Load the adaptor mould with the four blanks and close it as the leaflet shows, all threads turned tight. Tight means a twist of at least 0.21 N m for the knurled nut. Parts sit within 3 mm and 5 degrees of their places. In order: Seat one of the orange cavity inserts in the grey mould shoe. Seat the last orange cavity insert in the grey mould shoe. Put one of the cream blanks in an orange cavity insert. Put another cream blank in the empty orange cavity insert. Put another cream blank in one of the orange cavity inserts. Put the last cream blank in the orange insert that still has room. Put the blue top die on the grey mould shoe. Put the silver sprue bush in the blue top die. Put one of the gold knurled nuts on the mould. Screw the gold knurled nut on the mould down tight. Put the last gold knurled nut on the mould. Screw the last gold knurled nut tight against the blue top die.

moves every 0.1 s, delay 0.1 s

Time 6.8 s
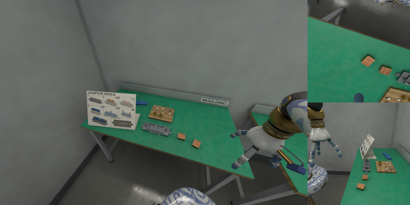C539 R593604296500600500412500548142t500418647i571541647m429541647e542535232

hold
R500497500
R500491500e500491500
R500483500e500482500
R500477500e500477500
R500472500e500478500
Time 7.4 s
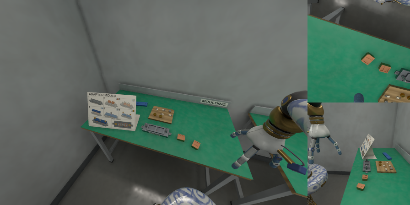C539 R593603296500600500412500548142t500418647i571541647m429541647e542536232

R500475500e500479500
R500479500e500479500
R500479500e500478500
R500478500e500478500
R500482500e500479500
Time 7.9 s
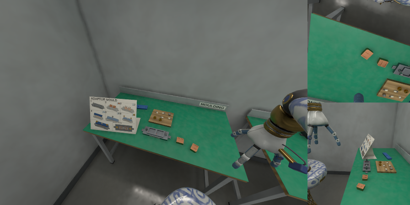C539 R593602296500600500412500548142t500418647i571541647m429541647e542536232

R500490500e500483500
hold
hold
hold
hold
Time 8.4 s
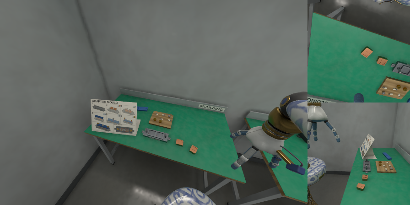C539 R593604296500600500412500548142t500418647i571541647m429541647e542534232

hold
B500502500
B501506500
B502511500
B504517500
B505523500
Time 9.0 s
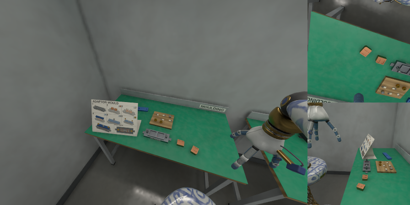C539 R593604296500600500412500548142t500418647i571541647m429541647e543535231

B505529500
B506534500
B507539499
B509543499
B509548500
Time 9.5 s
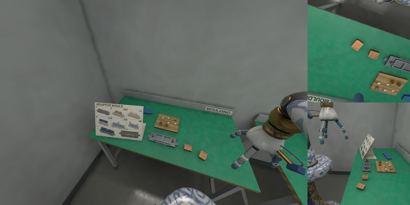C539 R593604296500600500412500548142t500418647i571541647m429541647e544535231

B510551500
B510554500
B511557499
B511558499
B511559499
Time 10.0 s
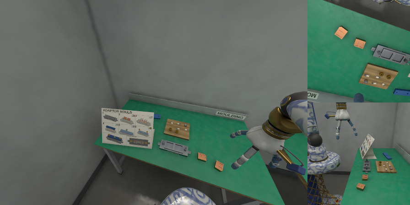C539 R593604295500600500412500548142t500418647i571541647m429541647e544535230

B511560500
B511561500
B511561500
B511560499
B511558499
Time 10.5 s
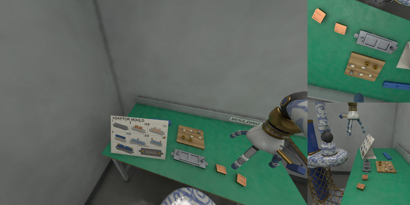C539 R593604296500600500412500548142t500418647i571541647m429541647e545535230

B511555500
B510553500
B510550500
B509547499
B508542500
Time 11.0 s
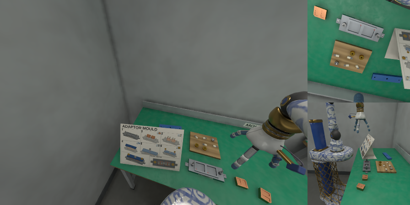C539 R593604295500600500412500548142t500418647i571541647m429541647e544534230

B507538500
B506533500
B505528499
B504522500
B503516500
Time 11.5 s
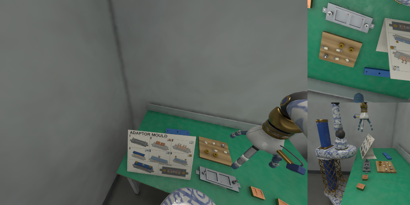C539 R593604295500600500412500548142t500418647i571541647m429541647e543534231

B502511500
hold
hold
hold
hold
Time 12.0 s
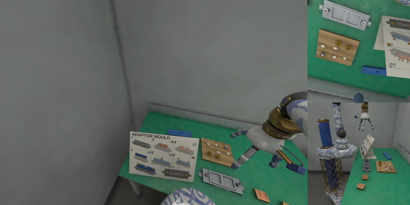C539 R593604296500600500412500548142t500418647i571541647m429541647e542535232

hold
hold
hold
R507509498500506500500t500505500i496498500m504498500
R515518496500514500500t500510500i491495500m509495500
R524528495500528500500t500511500i490494500m510494500
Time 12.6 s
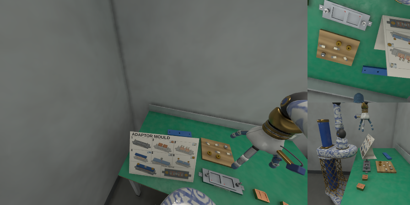C539 R594605295500600500414500550142t500419647i570540647m430540647e543534232

R528534494500540500500t500510500i491495500m509495500
R529536493500548500500t500507500i491495500m509495500
R527534493500550500500t500506500i491495500m509495500
R526532493500550499500t500505500i491495500m509495500
R524530494500550499500t500506500i491495500m509495500
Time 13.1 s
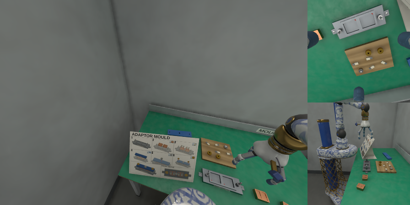C539 R607622292499600500468500595112t500435647i554532647m446532647e551534239

R523529495500551499500t500507500i491494500m509494500
R523528494500551499500t500508500i491495500m509495500
R522527494500550500500t500508500i496498500m504498500
R521526495500550500500t500508500i497498500m503498500
R522526495500551499500t500503500i500500499m500500499
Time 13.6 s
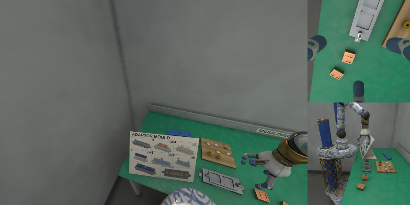C539 R620638289499600500555500583086t500445647i542525647m458525647e562536247

R521526495500551499500t500508499i483490496m517490496
R521526495500551499500t500501500i499499500m501499500
R522526495500551500500t500509499i491495499m509495499
R522526495500550500500t500501500i507504501m493504501
R521527494500550499500
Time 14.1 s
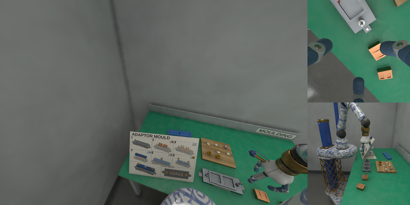C539 R631652286499600500600501505069t500453647i535520646m465520646e574541255

R521527495500550499500t500497500
R522528495500550499500
R524529494500551499500
R524530494500551500500
R525532494500551500500
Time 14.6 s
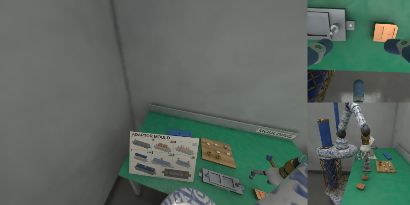C539 R643667283500600500564500423077t500453646i540523646m460523646e586549265

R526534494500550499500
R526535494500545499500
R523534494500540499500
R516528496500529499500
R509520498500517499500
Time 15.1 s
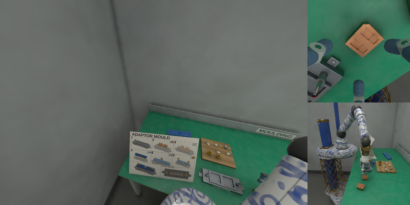C539 R656685280499600500484500401077t500453646i540523646m460523646e599564276

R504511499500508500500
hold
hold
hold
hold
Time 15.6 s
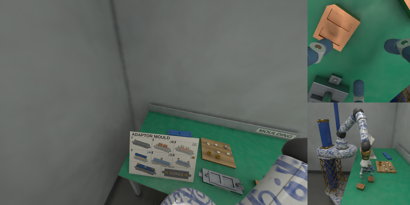C539 R658690279499600500468500405077t500453646i540523646m460523646e602569278

R505499506
R510499513500501499500e503505503
R515498518500504499500
R516498519500506500500
R514499518
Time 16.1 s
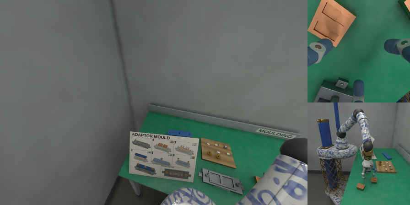C539 R662690284500600500466500406077t500453646i540523646m460523646e603571279

R510499514500502500500
R506499507
hold
R500500500
hold
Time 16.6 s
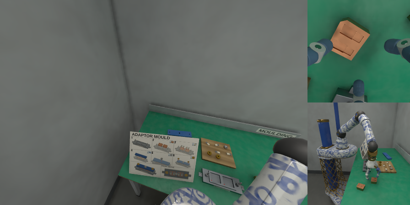C539 R667690289500600500462499407077t500453646i540523646m460523646e604575282

R501500501
R506501507500501500500
R510503512500502500500
R510510512501503500500
R507517508501503500500
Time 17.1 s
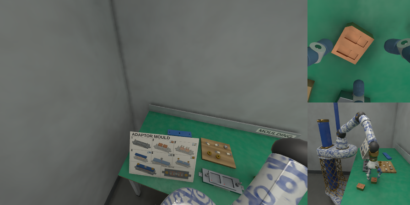C539 R669690292500600500461500408077t500453646i540523646m460523646e605578283

R504518504
R501515501
R500508500
R500503500
hold
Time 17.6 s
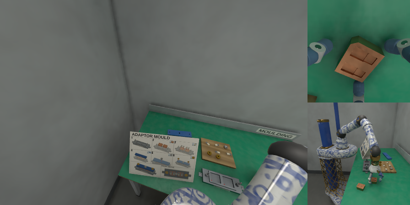C539 R671698294500600500458500409077t500453646i540523646m460523646e608584284

Rt500503500i498499500m502499500
Rt500508500i493496500m507496500
Rt500512500i490494500m510494500
Rt500512500i490494500m510494500
Rt500504500i497498500m501500500
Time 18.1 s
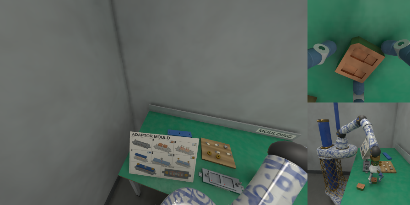C539 R671698294500600501458500409065t500460647i535520646m464520646e608584284

Rt500504499i491496498m509495498
R500500500t500513495i478489492m523488492
Rt500523490i466482483m535481483
Rt500523490i464482481m537481481
Rm536483481
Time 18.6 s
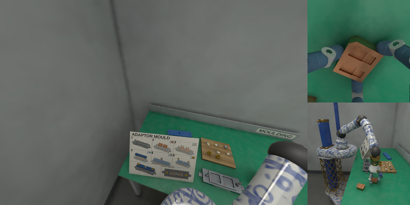C539 R671698294500600500458500409053t500469645i532516646m467516646e608584284

Rt500520491m536485482
Ri464485482
hold
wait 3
R500498499m537486482
hold
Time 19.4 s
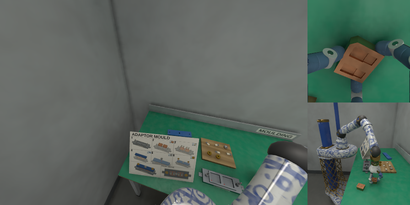C539 R671698294500600500458500409051t500471644i532515645m467515646e608584284

R500498500
Ri463486482
hold
R500496500
R499487500500497500500
R496478502500492500500
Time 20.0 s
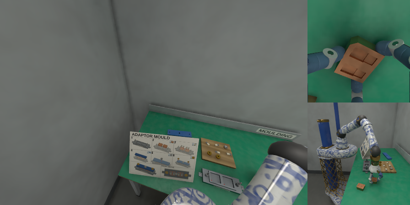C539 R671697294500600500459500409051t500472644i532515646m467515646e608584284

R483473509500477499500
R470473516500462500500i462487481m538486481
R463477519500454500500
R464482519500452500500
R465485518500451500500t500518492
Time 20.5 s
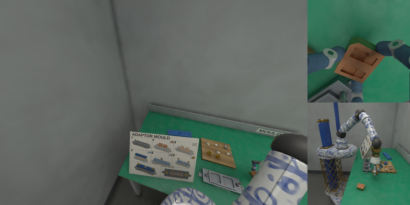C539 R659686301500600501514500401051t500472644i532515645m467516646e600571283

R466486517499450500500
R467488513500451500500
R467490511500450501500
R467492508500451501500
R466494506500451500500
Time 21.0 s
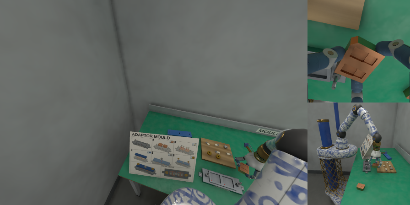C539 R641680308500600500587500451051t500472644i532515645m467516646e592560279

R465496502500451500500t500517493i461487481m539487481
R464498499500451501500
R464501495500451501500
R463503491500451500500e497491485
R462505489500451500500
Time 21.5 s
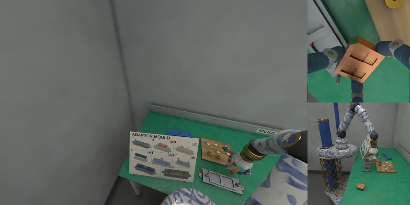C539 R622680308501600500592499538051t500472644i532515646m467516646e587553273

R461507487499451500500
R462510486499456501500
R464511486500461501500
R474512490500473501500t500516494i460487480m540487480
R485511494500484500500
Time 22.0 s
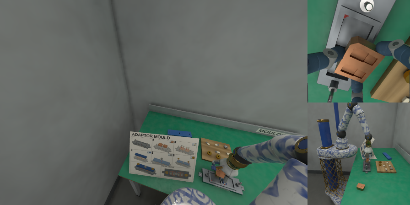C539 R603685302500600501537499593051t500472644i532515646m467516646e585550268

R493507498
R498501499500498501500
hold
hold
hold
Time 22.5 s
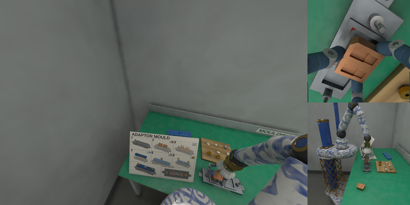C539 R600688301500600500528500596051t500472644i532515646m467516646e585551270

R500499500
R500500500
hold
Rt500515494i460488480
R500499500
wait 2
R499498498500501499500
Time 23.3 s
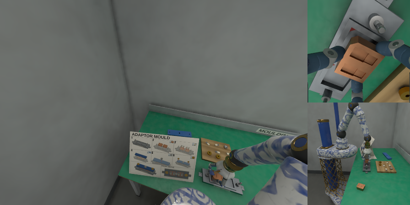C539 R600688301500600500528500596051t500472644i532515646m467516646e586551270

R499499496500501498500
R499501496
R499503498
R500504499
R500505500t500514494m540488480
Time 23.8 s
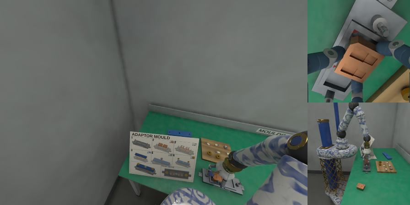C539 R600689300501600501529499596051t500472644i532515646m467516646e585551271

R500505500
R500505500
R500504500t500513495i461490481m539489481
hold
hold
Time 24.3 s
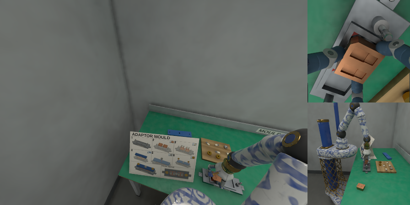C539 R600691300502600500529499596051t500472644i532515646m467516645e585553274

R500497500501501503500
R499492500502501504500
R499493500501500504500i459489480
R499497499
R500502500
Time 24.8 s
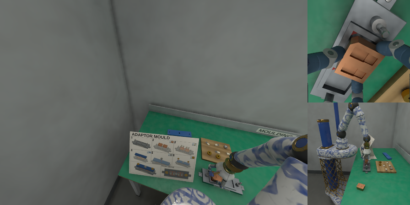C539 R599689300498600502530499596051t500472644i532516646m467516645e587552270

R500503500m539489482
R500503500
R500503500t500512495
R500502500t500512496i459489479m540489481
hold
